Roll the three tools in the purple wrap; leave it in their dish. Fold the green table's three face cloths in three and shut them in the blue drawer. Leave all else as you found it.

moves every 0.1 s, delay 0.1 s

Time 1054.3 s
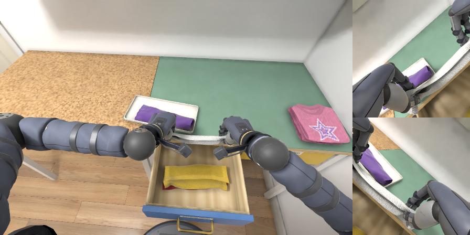C552 R543631321493597524487475596005t516533624i521554626m505553626r487547622l472549609e613615241 L498631324511597523472525407005t516471625i519451625m505451626r488453622l472451610e404588296 E505552

R504520484 L501520484
R504522487 L501522487e504512495
R504524489 L501523489501500500500e503511495
R503524491501500500500 L500524492e502512493
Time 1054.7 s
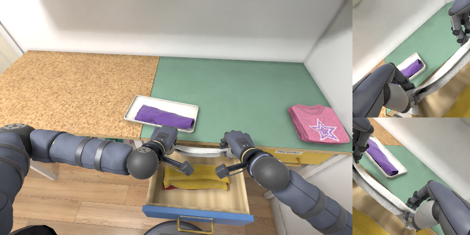C552 R545641313493597524487475596005t516533624i521554626m505553626r487547622l472549609e615615229 L499641317511597523472525407005t516471625i519451625m505451626r488453622l472451610e407596293 E505552

R503523493 L499524493e502512492
R502522496 L499521495e502509494
R502520498 L499520498e501507495
R502519499 L498519499e501506495
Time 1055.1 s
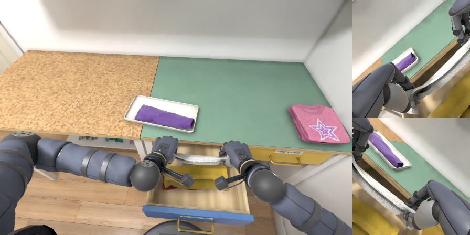C552 R545649311493596525487474596005t516533624i521554626m505553626r487547622l472549609e615615225 L500649314511597524473526407005t516471625i519451625m505451626r488453622l472451610e407599291 E505552

R501517499 L498518499e501506496
R501516499 L498516500e501506495
R502514499 L498514500e501505496
R502509500 L498509500e501502498
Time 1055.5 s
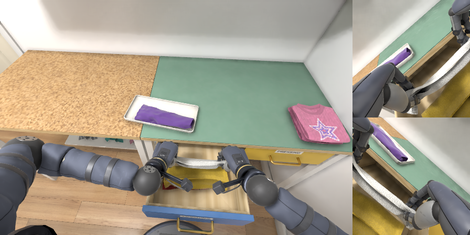C552 R545657310493597525487474596005t516533624i521554626m505553626r487547622l472549609e614617222 L499657314511597523473526407005t516471625i519451625m505451626r488453622l472451610e408602289 E505552

hold
hold
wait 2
R502504498 L498504497
R501508496 L498508493
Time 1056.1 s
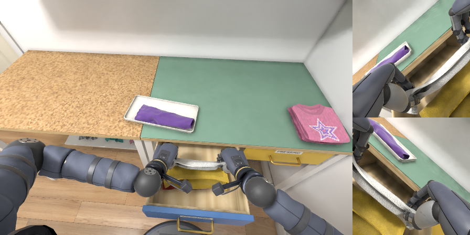C552 R545659310492596525487474596005t516533624i521554626m505553626r487547622l472549609e613617221 L499659314511596524472526407005t516471625i519451625m505451626r488453622l472451610e408603288 E505552

R501510495 L498510492
R501510495 L497510492
R501511496 L498511493
R501511495499500499500 L498511493
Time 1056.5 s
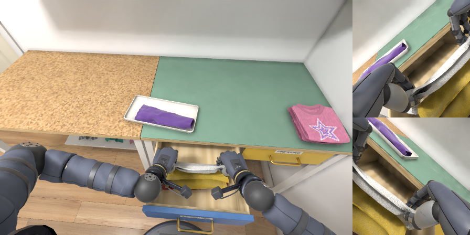C552 R545662309493596525487474596005t516533624i521554626m505553626r487547622l472549609e613617219 L499662311511597524473526407005t516471625i519451625m505451626r488453622l472451610e408605287 E505552

R502511494 L498511493499499501500
R501511494499500500500 L498511494
R501510493498501500500 L498510493498500501500e501502499
R501510492 L498510492e501501500
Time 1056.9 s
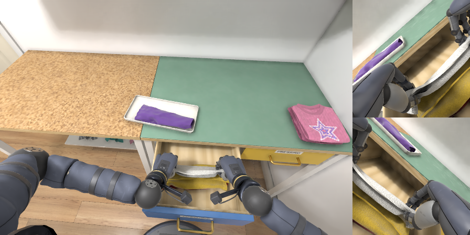C552 R545668306492597524487475596005t516533624i521554626m505553626r487547622l472549609e611618216 L499668307511597523473525407005t516471625i519451625m505451626r488453622l472451610e409608285 E505552

R501510492499500499500 L498509492499500501500
R501509492499500499500 L497509491498500501500
R501509491498500499500 L497509491498500501500
R501508491 L497509491
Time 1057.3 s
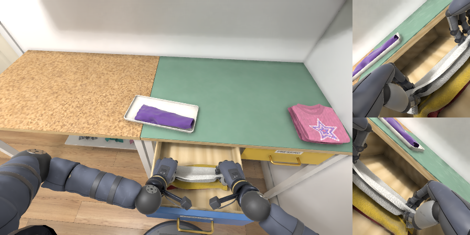C552 R544672302493597522487477597005t516533624i521554626m505553626r487547622l472549609e611618214 L499671304510597520473522406005t516471625i519451625m505451626r488453622l472451610e409609283 E505552

R501505495 L498506495499500501500
hold
hold
R502501500
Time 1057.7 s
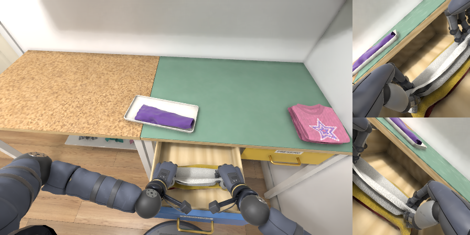C552 R544673300493598521487478597005t516533624i521554626m505553626r487547622l472549609e610618213 L499673302510598519472521406005t516471625i519451625m505451626r488453622l472451610e410610283 E505552

hold
L498500499
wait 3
R502500500498500499500t501521493i499487495m500493497r500501500l500501500e504498505 L498501500499500501500t501475492i501512495m500507497r499499500l500499500
R502500500497500499500t500509497i500498499m499503499r499509501l498508501e504498507 L498500500497500501500t500486495i502500499m499495499r499489501l499494501
